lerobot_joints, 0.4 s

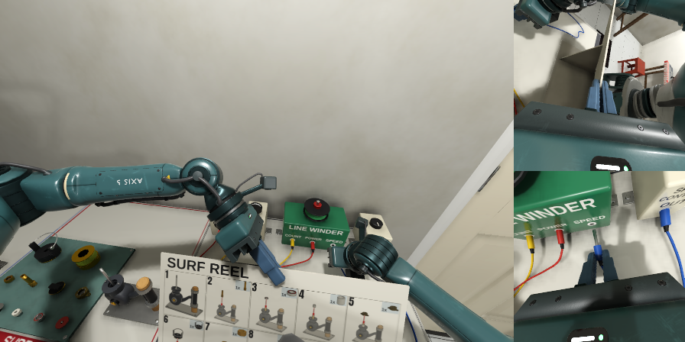R joints 26 37 -47 111 -155 81 47, 475 -179 49, 47 3 -88, 5 -100 0, 13. L joints 81 44 -86 121 -58 57 -13, 299 6 256, -37 -67 -65, -87 -1 50, 3. Torso joints 445. Base. Camera 117 13 591, 82 12 -56, 15 -99 0
{"right_j1.pos": 26.5, "right_j2.pos": 37.1, "right_j3.pos": -46.8, "right_j4.pos": 110.7, "right_j5.pos": -155.4, "right_j6.pos": 80.5, "right_j7.pos": 47.3, "right_grip.pos": 11, "left_j1.pos": 81.5, "left_j2.pos": 44.3, "left_j3.pos": -86.0, "left_j4.pos": 120.7, "left_j5.pos": -58.4, "left_j6.pos": 57.2, "left_j7.pos": -13.0, "left_grip.pos": 3, "t1.pos": 444.6, "forward.pos": 0.0, "left.pos": 0.0, "turn_left.pos": 0.0}

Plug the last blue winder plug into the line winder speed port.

{"right_j1.pos": 24.9, "right_j2.pos": 35.6, "right_j3.pos": -47.8, "right_j4.pos": 110.3, "right_j5.pos": -160.8, "right_j6.pos": 79.3, "right_j7.pos": 50.9, "right_grip.pos": 0, "left_j1.pos": 81.5, "left_j2.pos": 44.4, "left_j3.pos": -86.0, "left_j4.pos": 120.8, "left_j5.pos": -58.7, "left_j6.pos": 57.0, "left_j7.pos": -13.0, "left_grip.pos": 0, "t1.pos": 444.6, "forward.pos": 0.0, "left.pos": 0.0, "turn_left.pos": 0.0}
